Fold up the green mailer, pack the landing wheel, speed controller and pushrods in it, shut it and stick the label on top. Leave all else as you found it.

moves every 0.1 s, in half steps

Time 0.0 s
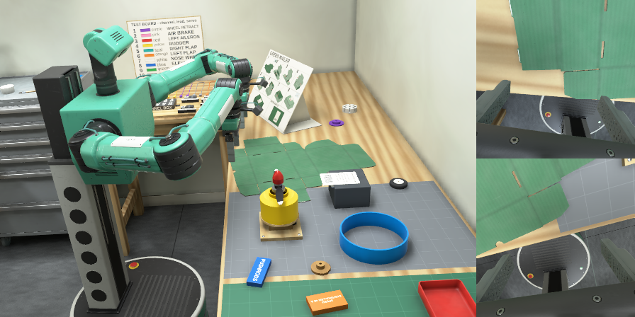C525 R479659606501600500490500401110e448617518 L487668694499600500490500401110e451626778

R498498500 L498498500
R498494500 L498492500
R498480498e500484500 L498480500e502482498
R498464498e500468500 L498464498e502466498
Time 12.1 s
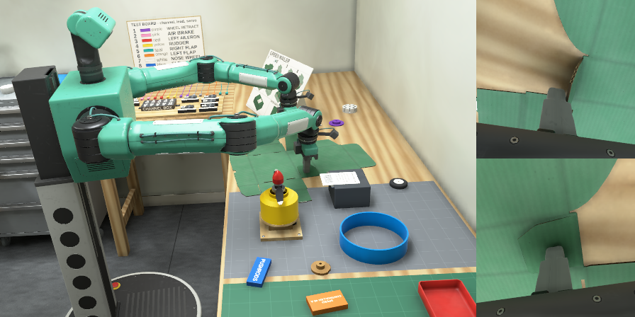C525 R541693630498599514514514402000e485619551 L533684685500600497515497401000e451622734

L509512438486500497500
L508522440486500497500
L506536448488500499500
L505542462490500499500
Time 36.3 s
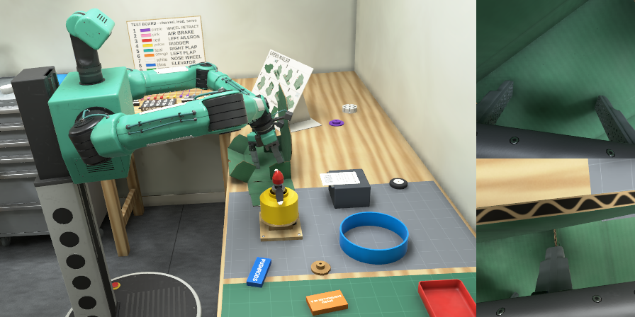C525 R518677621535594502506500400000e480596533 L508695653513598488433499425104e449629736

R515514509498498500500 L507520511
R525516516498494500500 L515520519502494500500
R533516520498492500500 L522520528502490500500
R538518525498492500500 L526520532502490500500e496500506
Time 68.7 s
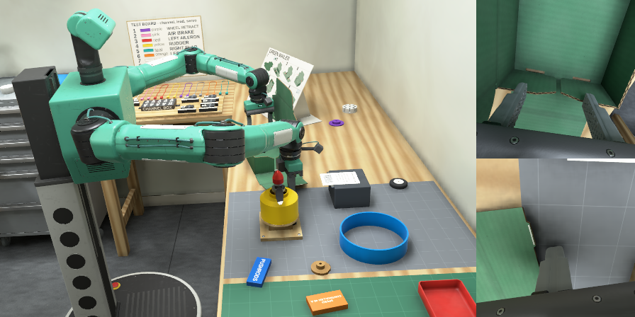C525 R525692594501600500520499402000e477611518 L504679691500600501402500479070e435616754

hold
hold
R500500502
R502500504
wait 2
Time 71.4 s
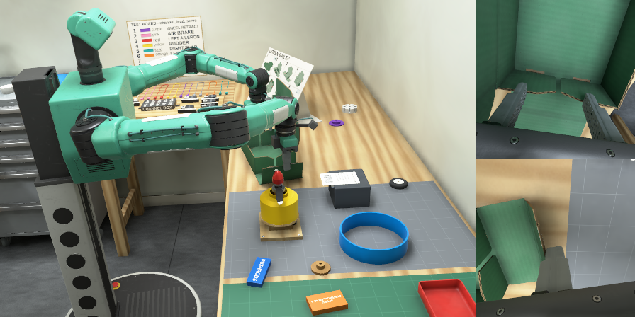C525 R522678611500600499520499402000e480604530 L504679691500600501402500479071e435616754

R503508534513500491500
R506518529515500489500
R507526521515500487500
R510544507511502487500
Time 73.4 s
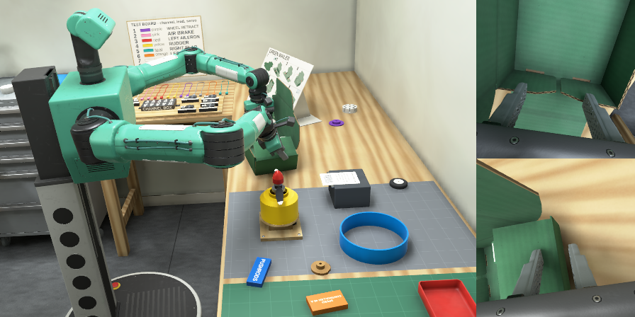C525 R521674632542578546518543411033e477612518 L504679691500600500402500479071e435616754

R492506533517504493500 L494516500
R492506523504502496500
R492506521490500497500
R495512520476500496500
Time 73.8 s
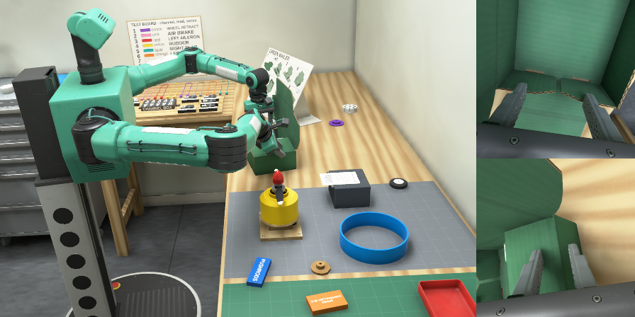C525 R520674638546574549518546413033e479615521 L504679691500600501402500479071e435616754

R497520518468500496509
R497526512464500493500
R498532506464500493509
R500534500464500493500
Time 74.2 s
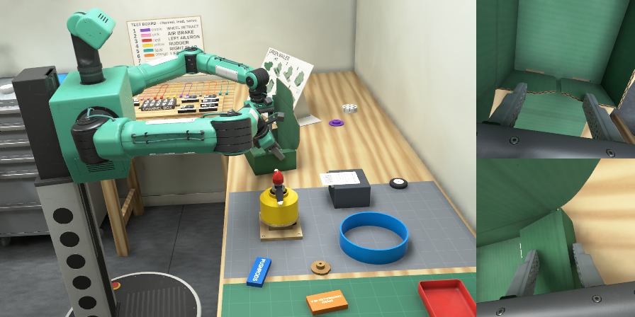C525 R519679641550581529520522405043e482610535 L504679691500600500402500479071e435616754

R500534494466500493493
R501536490472500494500
R501534486478500496483e504496532
R503524484
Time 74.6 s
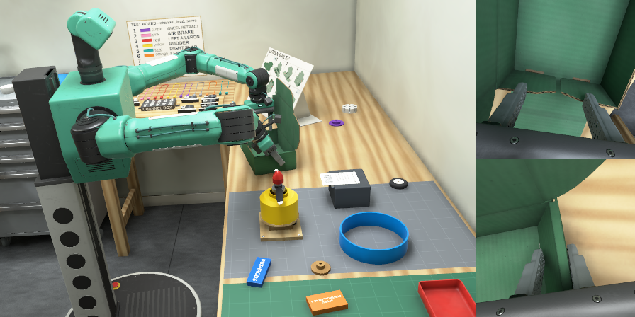C525 R520687639554584512521501402026e484609545 L504679691500600500402500479071e435616754

R503514488496500500490
R503510488498502500481
hold
hold
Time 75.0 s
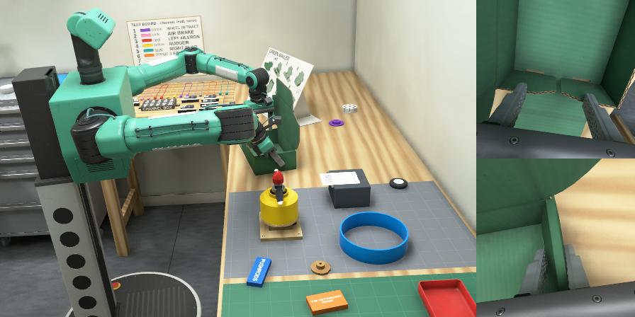C525 R520687639554583513521502402023e484609545 L504679691500600500402500479071e435616754

hold
hold
hold
hold
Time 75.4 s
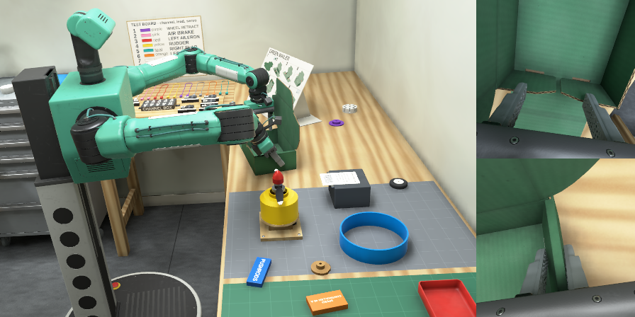C525 R520687639554583513521502402021e484609544 L504679691500600500402500479071e435616754

hold
R503510492494502500510
R500508496494502500509
R500504502494502500508
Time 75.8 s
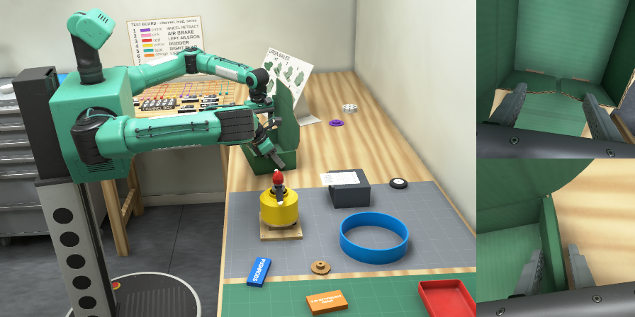C525 R520688639553584512521501402030e484609545 L504679691500600500402500479071e435616754

R500500506
R500504504
hold
R498500498500500500486
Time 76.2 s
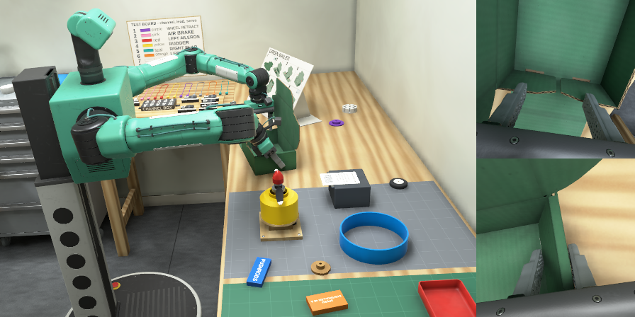C525 R520689640554584511520500402032e484609547 L504679691500600500402500479071e435616754

R500500494
R501498490500500500469
R501498490
R501498490
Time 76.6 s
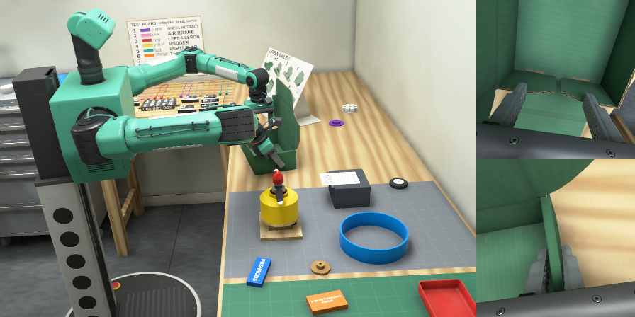C525 R520689638554583512521500402012e484609545 L504678691500600500402500479071e435616754

R500498496
hold
R502498498
hold
hold
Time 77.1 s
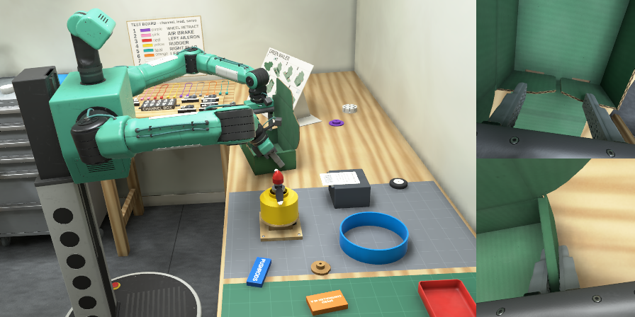C525 R520688638554583512521500402009e484609545 L504679691500600500402500479071e435616754

R500502498498502500505 L496514500
R500506500
R500514500
R500526500
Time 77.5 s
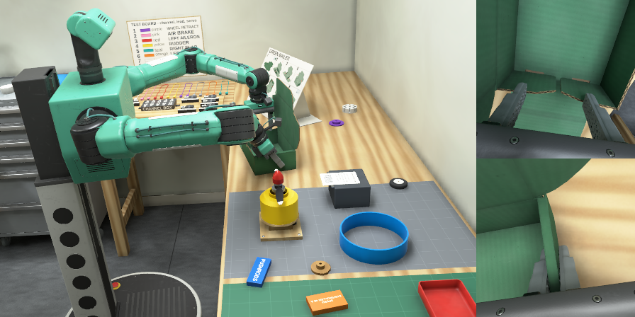C525 R520689638554583511521500402010e484609545 L504679691500600500402500479071e435616754

R500536500 L496512500
R500540500
R500542500
R502546500 L496510500
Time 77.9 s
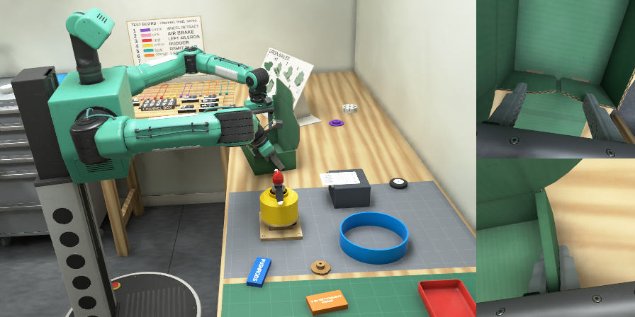C525 R520691638551585511521500402010e484611545 L504678691500600500402500479071e435616754

R504550500 L496490500
R504550500 L496470502500498502483
R504550500501502492500 L497470514500484500500
R506550500 L498488526500470500464
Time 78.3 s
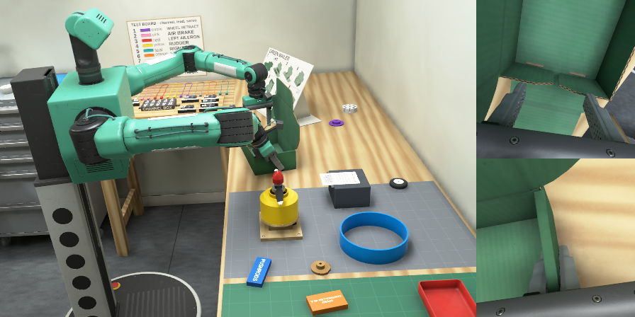C525 R519692638550586511521500402010e484611546 L502674693500600501404500471072e434615754

R506550500 L498498530500466500500
R506550500501502490510 L498498530500466500460
L498498530500464500468
L496498530500464500469e483490513
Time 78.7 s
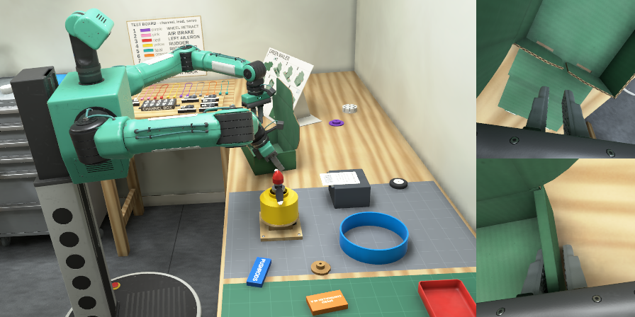C525 R519692638549586511521501402020e484612545 L501673699500600500416500446008e430615758

L496496530500466500500e483492513
R506546498 L498496530500466500500e483496513
R508536499499502488492 L496498530500464500500
R506526498 L496498530500464500500
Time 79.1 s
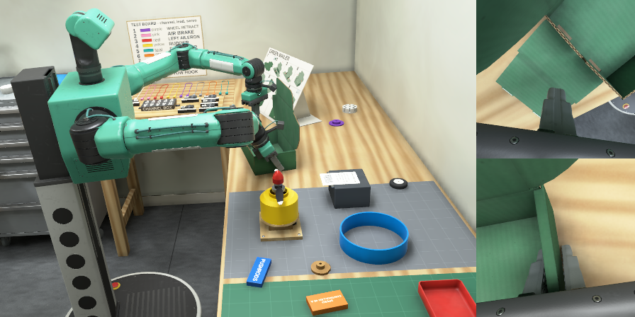C525 R519692638549587511521501402011e484611545 L500673706500600501434500425000e426614761

R508518501 L496498528500466500500
R508512501 L494498528500466500500
R506512500 L494498530500466500500
L494498530500464500500
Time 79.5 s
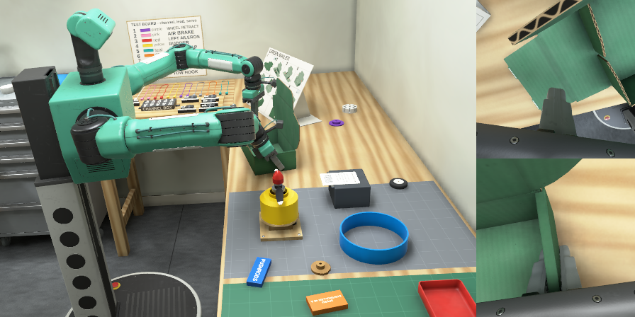C525 R520691638551585511521500402012e484611545 L499672713500600500456500410000e422614764

L494498530500464500500
L494498528500466500500
L494500530500466500500
L494502530500466500500e487496507
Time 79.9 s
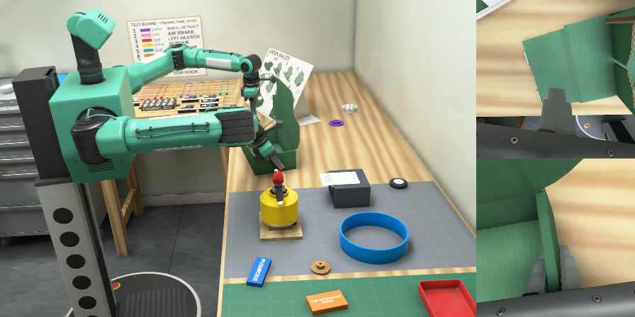C525 R520691638552585511521500402012e484611545 L498672720500600500482500402000e418615766

L494502530500464500500
L494502532500464500500
L493504534500466500500
L491512535500468500500
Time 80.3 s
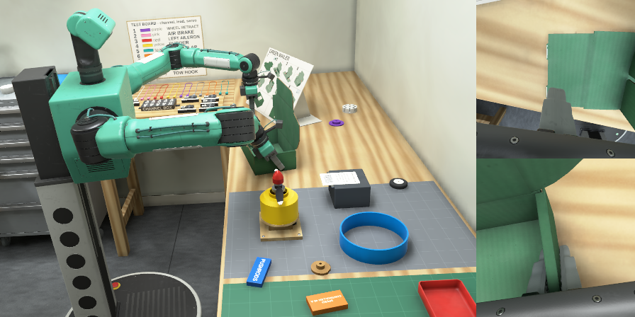C525 R520691638552585511521500402012e484611545 L496673727499600500509500400000e414614768

L491536541500474500500
L491562545500482500500
L494582532e490524505
L497590512500498500500e502526498
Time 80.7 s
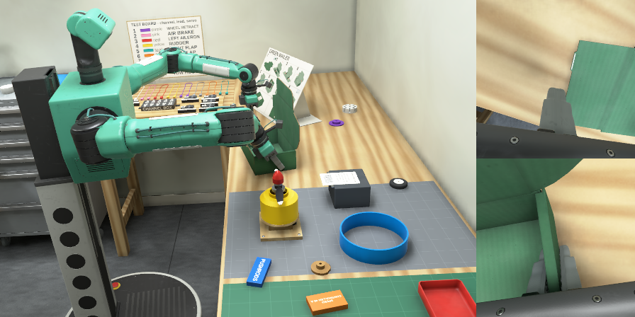C525 R520691638552585511521500402012e484611545 L495688735499600500520500402000e410619771

L500572502e506524496
L500544500e506516496
L500518498e504504498
Le504498498
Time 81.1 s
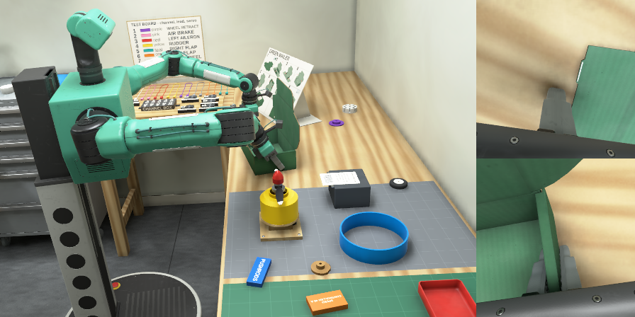C525 R520691638552585511521500402012e484611545 L495696736499600500521500402000e410622770

hold
hold
L503502486
L506502476
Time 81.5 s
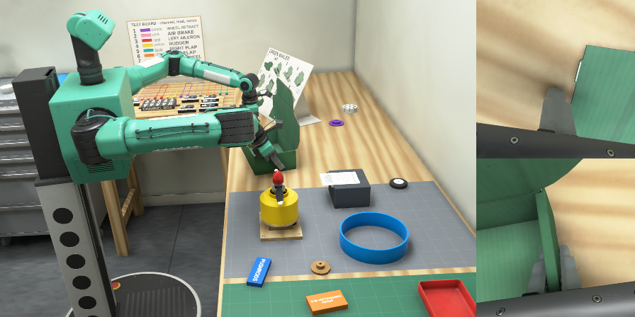C525 R520691638552585511521500402012e484611545 L495696734499600500521500402000e411622770

L506502474
L503502482
L501494488
L501486492
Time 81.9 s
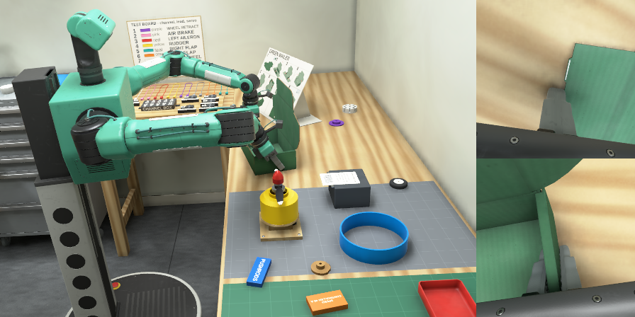C525 R520691638552585511521500402012e484611545 L495695732499600501521501402000e412622769

L501474490
L503466488
L503462482
L504460478
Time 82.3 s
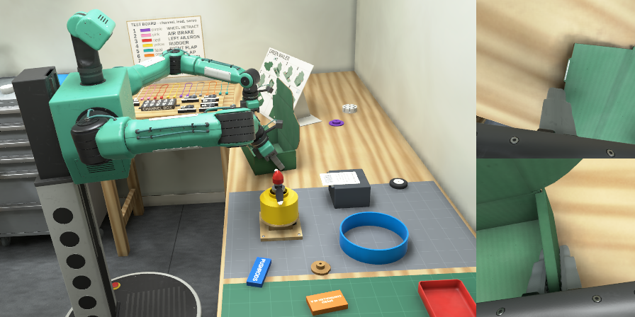C525 R520691638552585511521500402012e484611545 L496689731499600501521501402000e413620769

L506462472
L507466466
L507470462
L509476459
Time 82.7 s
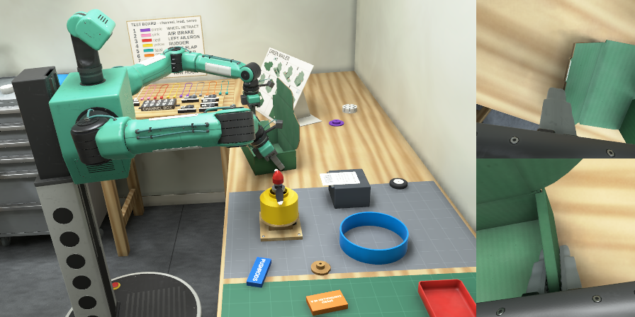C525 R520691638552585511521500402012e484611545 L497681725499600501521501402000e415618768

L511484457
L515494455498500498500
L521500459497500492500e519500489
L523506466493500485500e506502496
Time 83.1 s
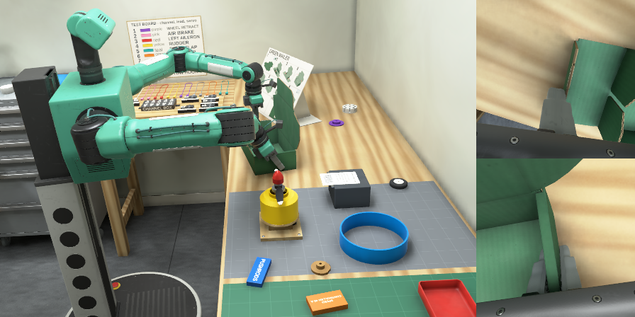C525 R520691638552585511521500402012e484611545 L501680716503600499520498402000e420617765

L522514476491500483500
L519526483491498483500
L516542495495498484500
L510552507501500484500
